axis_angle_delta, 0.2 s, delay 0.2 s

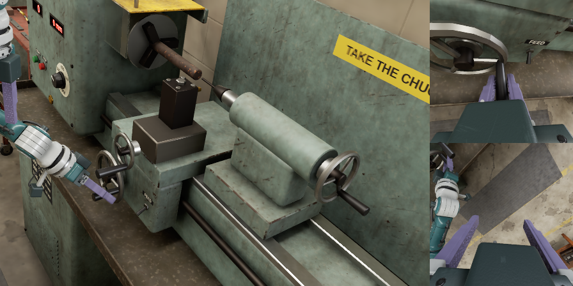R 294 34 1141, 0 0 -100, 0 -100 0, 80. L 412 266 843, 63 30 -72, 67 -68 30, 20. Camera 659 -546 1569, -2 85 -53, 98 13 17

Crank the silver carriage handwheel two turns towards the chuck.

right position: -0.1 0.1 0.0
left position: -3.8 4.0 5.7; rotation: 0.69 -0.72 -0.10 0.5; gripper: 1.8
